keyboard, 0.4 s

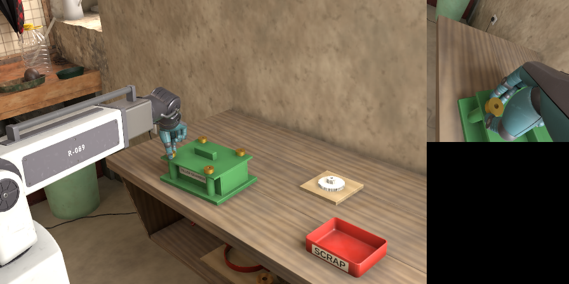R -176 639 1320, 1 100 0, 0 0 100, 22, tips 15 28 122, 24 65 123, 6 65 122, -8 28 68, -16 30 59. Base. Camera 743, -3 42 91, 100 7 0

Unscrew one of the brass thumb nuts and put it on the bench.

> r1 q47 x15 ring -1 1 -1 little -1 1 -2
